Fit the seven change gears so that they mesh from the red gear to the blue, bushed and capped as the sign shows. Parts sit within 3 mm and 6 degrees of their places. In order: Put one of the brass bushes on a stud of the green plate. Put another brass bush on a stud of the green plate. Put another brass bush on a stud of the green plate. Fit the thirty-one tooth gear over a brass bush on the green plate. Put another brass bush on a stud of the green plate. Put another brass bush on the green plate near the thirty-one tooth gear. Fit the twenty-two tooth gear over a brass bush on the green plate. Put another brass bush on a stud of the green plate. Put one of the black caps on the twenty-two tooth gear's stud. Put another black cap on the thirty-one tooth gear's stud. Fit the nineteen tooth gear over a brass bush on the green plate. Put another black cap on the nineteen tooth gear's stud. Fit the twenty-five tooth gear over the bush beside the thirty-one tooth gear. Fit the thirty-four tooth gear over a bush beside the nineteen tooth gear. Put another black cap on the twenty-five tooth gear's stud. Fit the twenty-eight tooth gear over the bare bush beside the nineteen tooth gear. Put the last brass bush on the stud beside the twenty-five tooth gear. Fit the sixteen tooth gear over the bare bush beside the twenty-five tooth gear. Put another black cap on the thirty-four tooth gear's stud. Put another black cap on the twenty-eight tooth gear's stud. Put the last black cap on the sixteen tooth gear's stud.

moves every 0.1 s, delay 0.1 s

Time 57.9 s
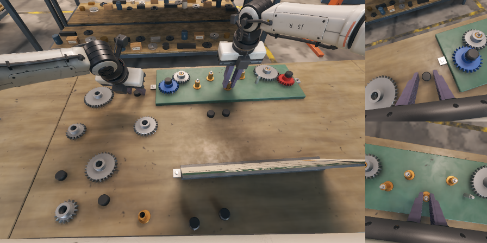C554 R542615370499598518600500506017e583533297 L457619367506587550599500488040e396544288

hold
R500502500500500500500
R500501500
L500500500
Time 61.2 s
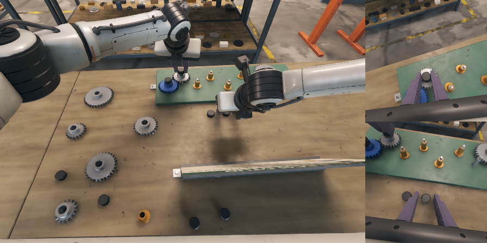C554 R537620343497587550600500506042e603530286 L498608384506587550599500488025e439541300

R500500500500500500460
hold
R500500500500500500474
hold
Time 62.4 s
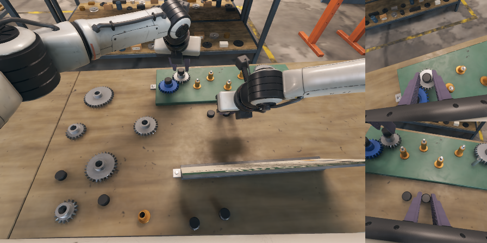C554 R537619343497587550600500506025e603530286 L498605385506587550599500488034e440539300

hold
hold
hold
hold
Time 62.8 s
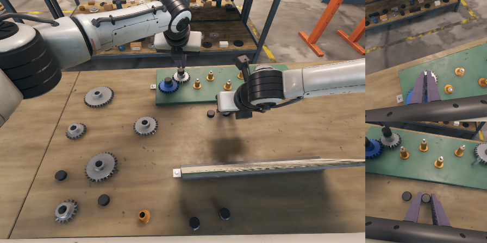C554 R537619343497587550600500506025e603530286 L498604386506587550599500488006e441539300

R501498500 L500502500
R502486501 L500509500
R504473504e504484495 L500517500
R511463512500501500500e508479491 L500520500
R519461521500503500500e511479488 L500527499
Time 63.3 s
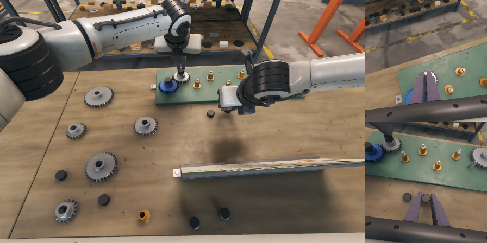C554 R538611344497586550600500506025e606524284 L498606387506586551599500488006e441541300

R528472531499504500500 L499529499
R534484538499504500500 L499526499
R537494541500504500500 L499512499
R537500542500504500500 L499497499
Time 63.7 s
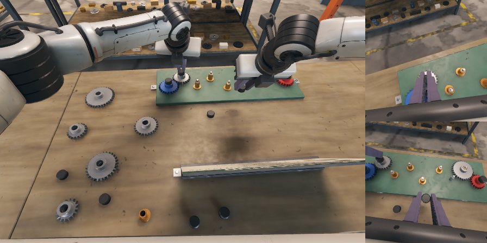C554 R551599358500587550600501500025e609522281 L498606387506585552599500488006e441541301

R537501541500504500500 L498486498
R537498539501504500500 L494478496500499500540
R538499539501504499500e492504508 L482484487501497500540e472486500
R537501539501504499500e489504510 L470494479502495500540e457488497
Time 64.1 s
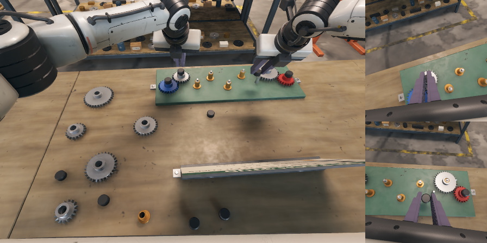C554 R566599373502587549600501494025e609524281 L497601385505586550599500489006e438538300

R534502536501504499500 L461499473502493500540
R530504531501503500500 L457500470502492500519
R519510519500502500500 L456500469502492500500
R507514508 L456501469502492500500
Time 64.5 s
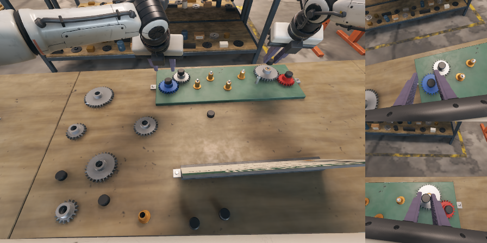C554 R582600388505587549599501489025e604527286 L481599374501584554600500499054e418534297

R501510503 L456501468502492500500
R500504500 L455500468502492500500
L455500469502492501500
L456500469502492501500e466497476
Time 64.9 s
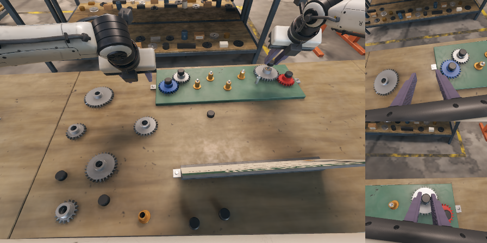C554 R584604390505587549599500488025e602530287 L459599358494582557599499512054e394534287

L456501468502492501500e468497474
L455501468501492501500
L455500469501492501500
L455501469502492501500
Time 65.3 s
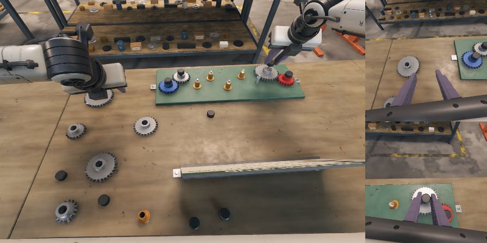C554 R584604390505587549599501488025e602530287 L439599344486580559597500523054e379534273

L456503469502492501500
L457507469502492501500
L462519472502493501500
L469528478501494501500
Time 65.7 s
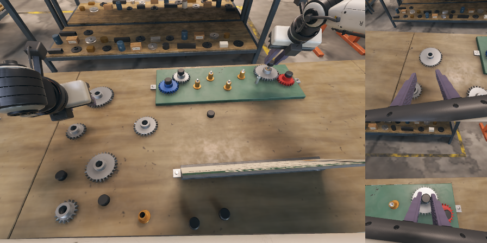C554 R584604390505587549599501488025e602530287 L422600332479578560594499533054e370535260

L481528487500496501500
L492522494
L498512498
hold
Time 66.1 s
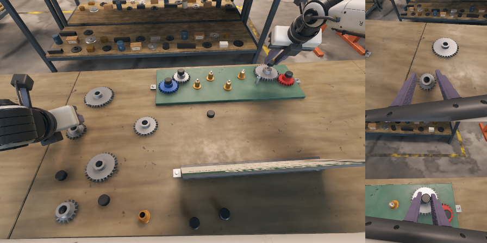C554 R584604390505587549599500488025e602530287 L413612326475577559592500539054e366540252

hold
hold
L500505500500499500500
L500510500
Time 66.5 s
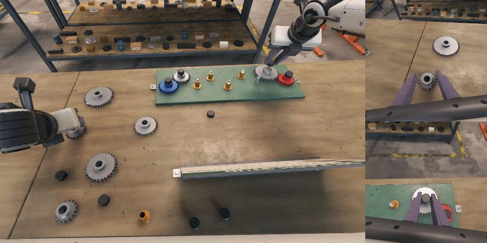C554 R584604390505587549599500488025e602530287 L413613326475577559592500540054e366540253

L500510500
L500507500
L500504500
hold
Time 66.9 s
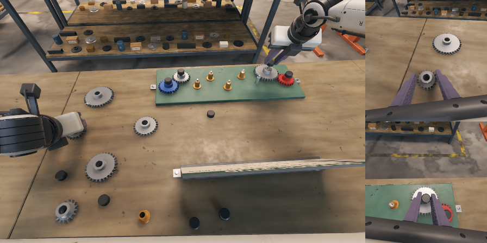C554 R584604390505587549599500488025e602530287 L413617326474577559592500540054e367541254

hold
L500500500501500500460
L500500500501500500460
L500500500500500500460
hold
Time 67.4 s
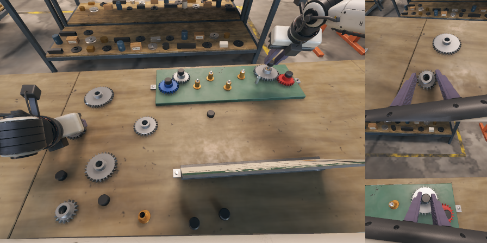C554 R584604390505587549599500488025e602530287 L413617326474576560592500540047e367542253

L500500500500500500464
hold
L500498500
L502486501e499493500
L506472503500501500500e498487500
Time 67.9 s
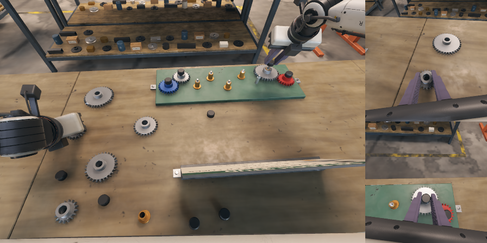C554 R584604390505587549599500488025e602530287 L413617326474576559592500540032e367541253

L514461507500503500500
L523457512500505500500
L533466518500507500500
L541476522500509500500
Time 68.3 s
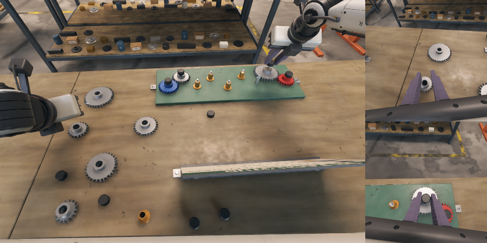C554 R584604390506587549599500488025e602530287 L419601329477576560593500536016e368536256

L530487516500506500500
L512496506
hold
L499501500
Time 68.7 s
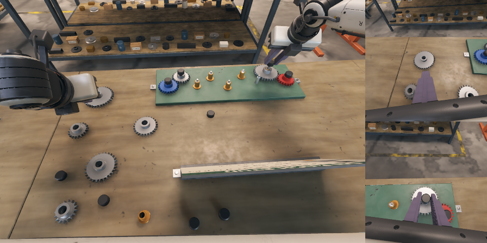C554 R583604390505587549599500488025e602530287 L431594335482577562596500528000e374533266

hold
L499501499
L494506497
L488514493500501500540
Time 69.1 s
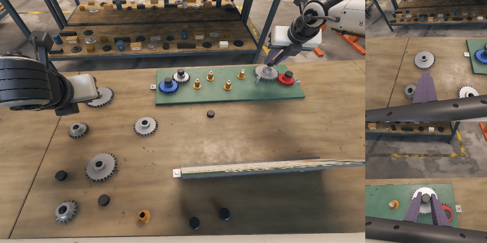C554 R583604390505587549599501488025e602530287 L430596334482576562596500528000e373534265

L479523489500502500540
L472530485500503500540
L472531484500503500540
L476527486499502500540
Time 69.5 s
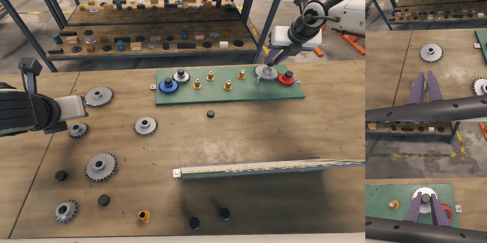C554 R584604390505587549599501488025e602530287 L419608329485576563597500524033e366538251

L485518492499501500521
L493509497
hold
hold
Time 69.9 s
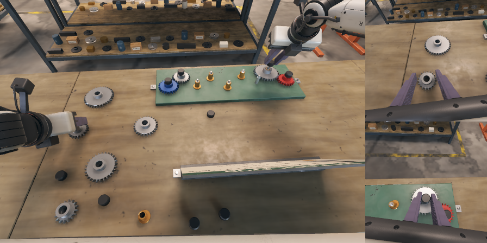C554 R584604390505587549599500488025e602530287 L415613326485577562597500523054e364539246

hold
L500505501501500500500
L500510501
L500510500
L500507500
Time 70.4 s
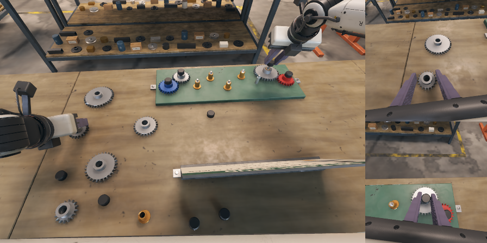C554 R584604390505587549599500488025e602530287 L415616327485576563597500523054e364540247

hold
L500501500
L500500500500501500460
L500500500500501500460
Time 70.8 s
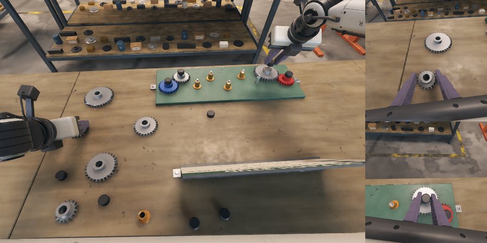C554 R583604390505587549599500488025e602530287 L415617327485576563597500523054e364541247

L500500500500500500460
hold
hold
L500500500500500500462
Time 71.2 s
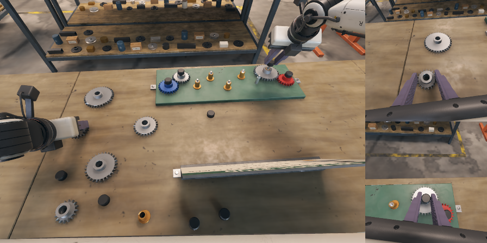C554 R583604390505587549599500488025e602530287 L415617327486576563597500523032e364541247

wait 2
L500498500
L502486501
L505472503500501500500
L513461507500503500500
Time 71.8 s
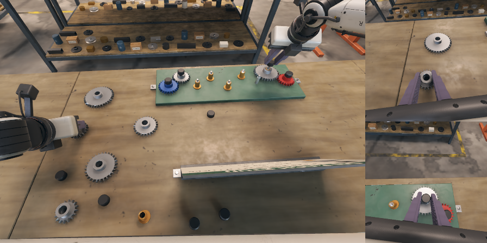C554 R584604390505587549599500488025e602530287 L415615327486576563597500522032e364540247

L523457512501504500500
Re500501500 L533464518501506500500e511486530
L540474522500508501500
L545485524500510501500
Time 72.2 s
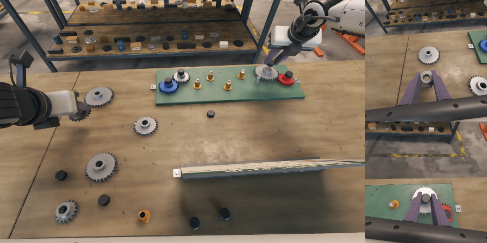C554 R584604390506587549599500488025e602530287 L427597333491576564599500515032e369533258

L548495525501510500500
L549499525501510499500
L549499525500510499500
L548499525500510499500
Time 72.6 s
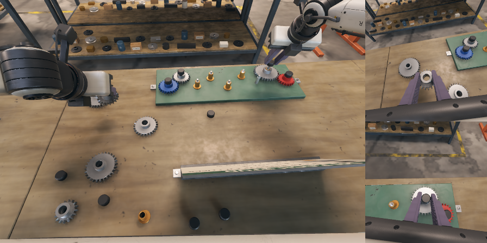C554 R584604390506587549599500488025e602530287 L449594344500577564600500499032e381533275

L548499525501510500500
L549499525501510500500e534498528
L549499525501510499500e535497525
L548499525501510499500
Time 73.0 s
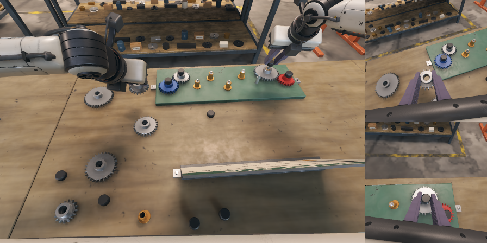C554 R584604390506587549599500488025e602530287 L471594355510577563599500484032e396532288

L547499526501510500500
L547499526500510500500
L548499525501510500500
L548499525501510499500
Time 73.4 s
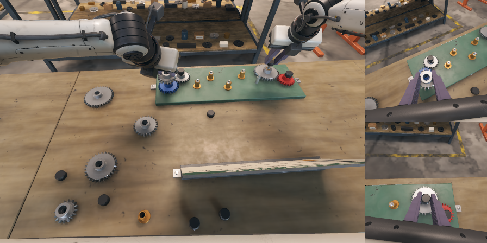C554 R583604390506587549599500488025e602530287 L492594366519577561595500470032e413533296

L547499526501510499500
L547499526501510500500
L546500525501510500500
L543504523501509499500
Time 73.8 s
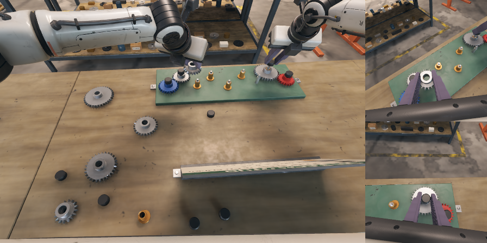C554 R584604390506587549599500488025e602530287 L514594377529577557589500455032e434536300

L536509520501508499500
L522513513
L508516506501502500500
L500511503
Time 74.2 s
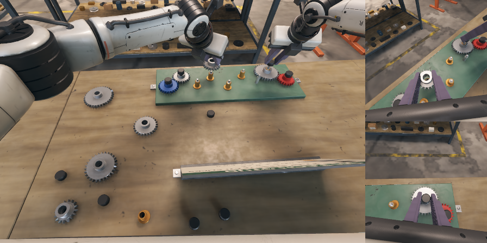C554 R583604390505587549599500488025e602530287 L528599384534577554585500447032e447541299

hold
hold
hold
R500502500 L499506500
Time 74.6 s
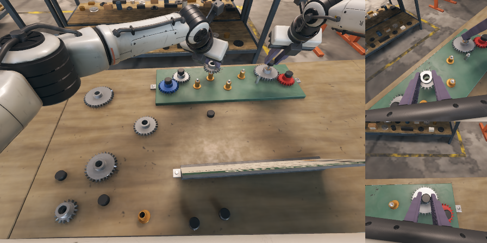C554 R583604390505587549599500488025e602530287 L528601384535576554584500446032e447542299

R500503500 L499513500
R499504500 L500515500
R499504500 L500512500
R500504500501500499500 L500512500
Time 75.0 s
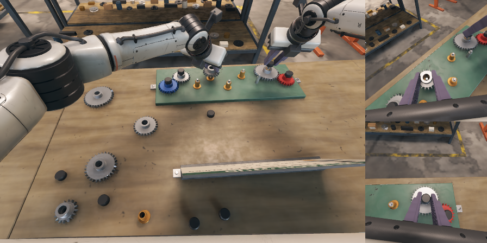C554 R583606390505587549599500488025e602531287 L528607384535576554584500446032e448545299

R500505500 L500512500e504503500
R500505499500500500500 L500510500
R500504499500500500510 L500507500500500500510
R500503500500500500509 L500504500500500500508
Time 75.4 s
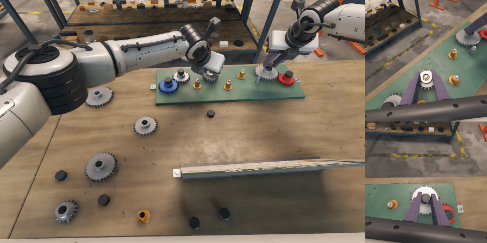C554 R583607390506586550599500488025e602531287 L527611384535576554584500446032e449546298

L500501500
hold
hold
hold
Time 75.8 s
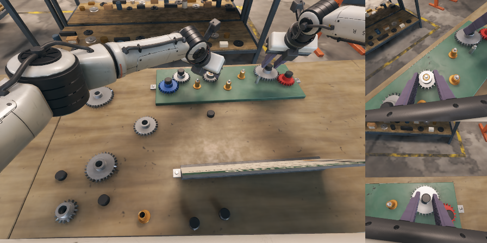C554 R583608390506586550599500488034e602532287 L528612385535576555584500446040e449547298

hold
hold
R501492502
R501486505500500500474
R500490504
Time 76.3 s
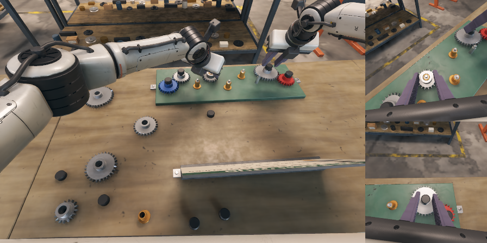C554 R584605392506586550599500488034e601531288 L527612385535576555584500446040e449547298

R500497501
hold
hold
hold
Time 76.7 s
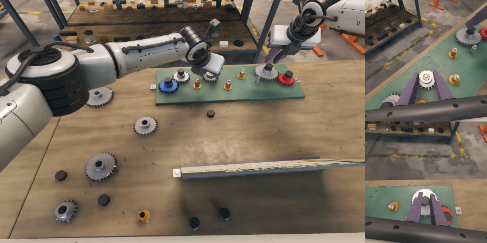C554 R584604392506586550599500488006e601530288 L527612385535576555584500447040e449547298

R500502500 L500498500
R500509500 L500488500
R500516500 L497476499500499500514
R500520500 L486471497500497500500
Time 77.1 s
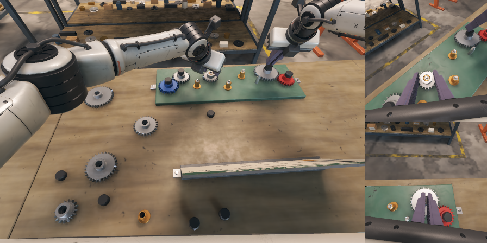C554 R584606392506586551599500488006e601532288 L527607384534576555585500447040e448544299

R500527499 L473474496499495501500
R501528499 L461487495499494500500
R501526499 L454499494499492500500
R501513499 L450504493499491500500e454492495
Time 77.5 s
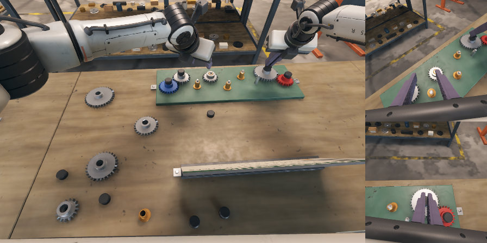C554 R584606393506585553599500488006e602533289 L511599382529576558590500456054e431539301

R500498499 L451503493499492500500e457491493
R498487498e500489499 L450503492499492501500
R494478496499499500540e501485498 L449500489499491501500
R483482488500496500540 L449499489500491500500
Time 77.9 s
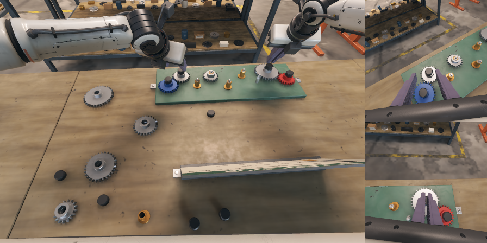C554 R582601391506586550599500489006e601528287 L488599377521576561595500468054e412535296

R471495479500493500540 L449502490500491500500
R463499475500492500540 L450501490499492500500
R458500472500492501536 L450500490499492500500
R456500470500491500500 L449500490500491500500
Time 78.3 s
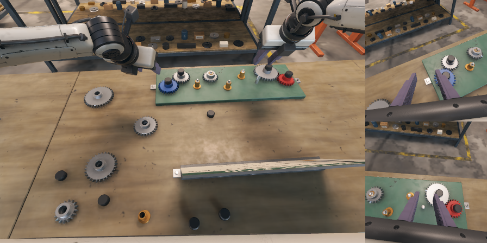C554 R569599382501586551600500499046e605525284 L468599373514576563598500479054e399535290

R457500470499490500500 L449501490500491501500
R457500470499490500500 L450501490499491501500
R457501470499491500500e496494502 L450501490499492500500
R456501470500491501500e493493504 L450503490500492500500
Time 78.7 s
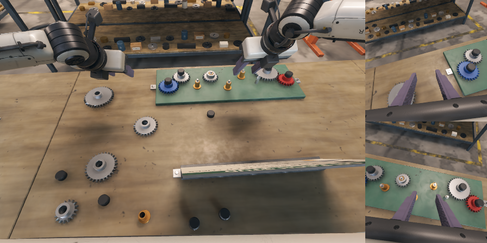C554 R550599369494586550599499513054e606523283 L446599369505577564600500492054e386535280

R456500470500491501500 L451508490500492500500
R457500470499491500500 L458520491500492500500
R457500471499490500500 L466529493500494501500
R457501471500491500500 L479527496500497501500
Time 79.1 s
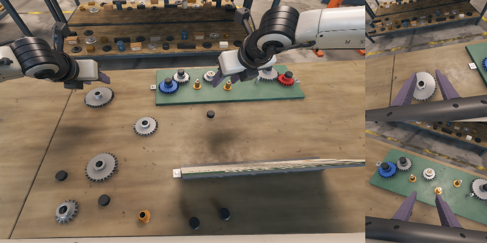C554 R530600356487586549596500527054e602521286 L425606365498576564600500504054e376537270

R456501470500491500500e482496510 L491520499500498500500
R456500470499490500500e480494510 L498511500
R457500470499490500500e479495510
R457500470500491501500
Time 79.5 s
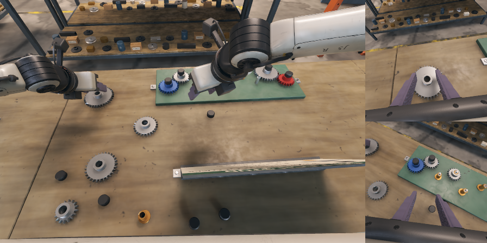C554 R508599341479587545591499543054e591519291 L421613364496576564600500506054e375540268

R457500470500491501500
R456501470500491500500
R456500470500491500500e468499510
R457500470499490500500e467498508
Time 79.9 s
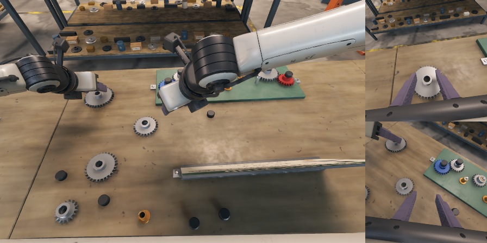C554 R488600327473586543584499554054e578519296 L422613364496576564600500506054e375540268

R457500470499490500500e465497506
R457500470500491501500
R456499471500491501500
R456500471500491500500
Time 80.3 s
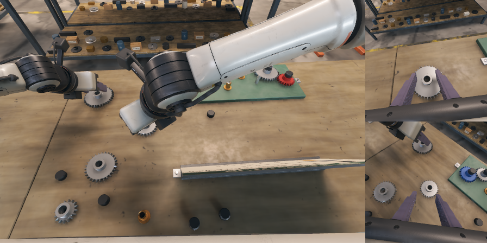C554 R469599314467587538575500566054e562519299 L422613364496576564600500506054e375540268

R457501470500491500500
R458503470500491501500e463504498
R458507471500491501500e463506496
R463519475500492500500e464512495
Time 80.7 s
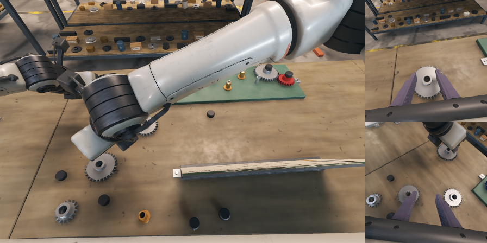C554 R452601303463587534567500574054e549520299 L422613364496576564600500506054e375540268

R470529480500493500500
R482528488500495501500
R493521495
R499511499
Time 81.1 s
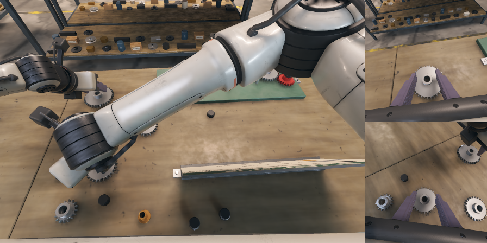C554 R440612295460587530560500580054e535528297 L422613364496576564600500506054e375540268

hold
hold
hold
R500505500
R500510500
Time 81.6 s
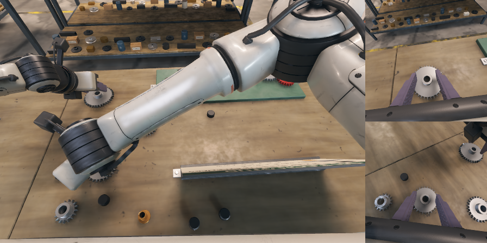C554 R440613295460586530560500580054e535529297 L422613364496576564600500506054e375540268

R499510500
R499507500
hold
R500501500
